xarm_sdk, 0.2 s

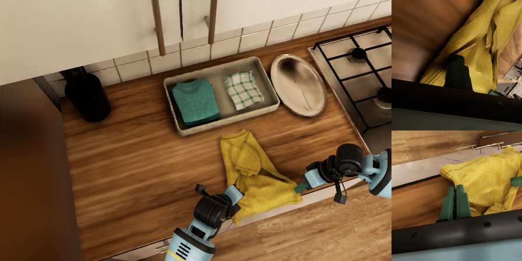R 584 -80 965, -4 43 -90, -8 90 43, 2. L 632 112 927, 26 -59 -77, 32 -70 64, 0. Base. Camera 448 320 1944, 40 -13 -91, -29 -96 1
right.set_servo_cartesian([583.5, -79.9, 964.9, 154.6, -0.3, -174.8])
right.set_gripper_position(18)
left.set_servo_cartesian([631.7, 112.0, 927.4, 140.0, 0.4, 24.1])
left.set_gripper_position(0)
base.move(0.0, 0.0, 0.0)

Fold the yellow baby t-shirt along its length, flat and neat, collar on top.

right.set_servo_cartesian([581.9, -70.8, 974.0, 156.2, -0.4, -175.8])
right.set_gripper_position(1)
left.set_servo_cartesian([631.9, 112.4, 926.4, 140.1, 0.3, 24.1])
left.set_gripper_position(10)
base.move(0.1, 0.0, 0.0)
